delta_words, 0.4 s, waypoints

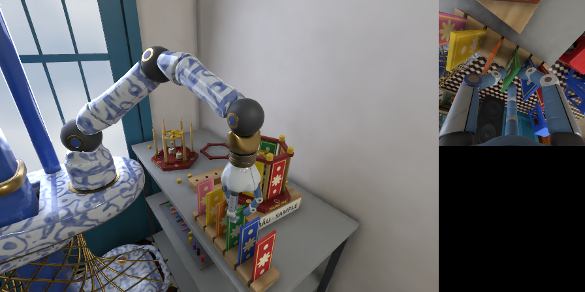R 55 390 400, 0 100 0, 58 0 -81, 24, tips 0 -20 147, 17 10 147, -18 10 147. Base. Camera 542, 1 46 89, 100 -2 0

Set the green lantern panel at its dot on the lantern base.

R down 4 ccw 1 close 19t500509500i491495500m509495501 B500500500
